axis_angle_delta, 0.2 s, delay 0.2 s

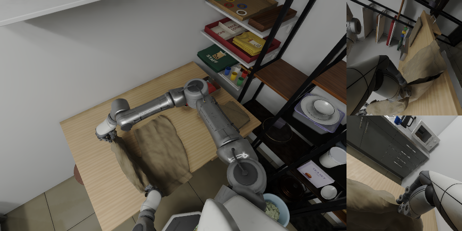R 705 -115 219, 6 -2 -100, 43 90 1, 0, tips 16 37 135, 27 49 134, 7 54 136, -11 51 132. L 376 -63 137, 56 -18 -81, -7 96 -26, 0, tips 17 -39 135, 19 -55 135, 8 -52 136, -12 -51 132. Base. Camera 184 27 1087, 34 -45 -83, -79 -62 2

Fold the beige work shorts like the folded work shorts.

right position: -1.4 -4.5 1.3; rotation: 0.89 -0.45 0.10 2.2; thumb: 0.4 3.1 -1.2; index: -0.7 -1.2 -0.6; middle: -0.1 -0.8 -0.4; ring: 0.0 0.0 0.0
left position: -0.9 -2.8 0.7; rotation: 0.56 -0.14 -0.81 8.8; thumb: 0.4 -3.1 -1.3; index: 0.3 1.7 -0.7; middle: -0.2 0.9 -0.5; ring: 0.0 0.0 0.0
base: 0.0 0.0 0.0
